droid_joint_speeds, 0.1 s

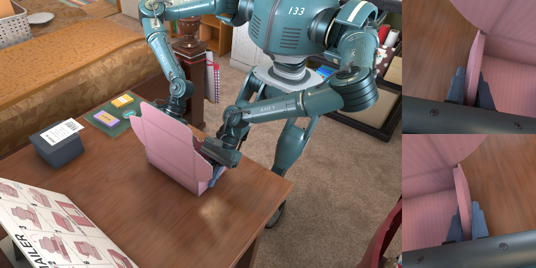R joints 90 28 -118 98 44 -56 90, 556 -112 27, 58 2 -81, 5 -100 1, 9. L joints 94 23 -124 98 47 -57 100, 548 99 26, 58 2 -82, 4 -100 0, 14. Torso joints 375. Base. Camera 969 448 724, -54 -49 -68, -67 74 0

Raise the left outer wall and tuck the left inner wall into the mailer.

[0.00, 0.00, 0.00, 0.00, -0.01, 0.00, 0.00, 0.96, 0.02, -0.01, 0.01, 0.00, 0.05, -0.02, -0.03, 0.90, 0.001, 0.000, 0.000, 0.00]
